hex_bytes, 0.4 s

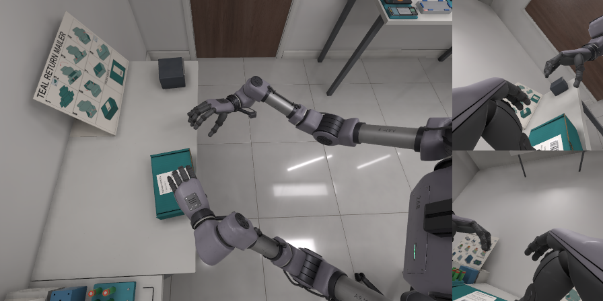R -58 696 389, -60 44 -67, -52 -85 -10, 80, tips 15 -1 124, 25 94 125, 5 94 125, -15 94 122, -38 94 107. L -88 687 193, -27 82 51, 38 58 -73, 80, tips 15 1 124, 25 -94 126, 5 -94 126, -15 -95 121, -38 -93 108. Base. Camera 1667, 3 91 40, 100 -3 0

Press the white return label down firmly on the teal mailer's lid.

77084B7108008008002B48008008008008008008008008008008008008008008008AEAD04EB8008008002B0800800800800800800800800800800800800800800800800800800
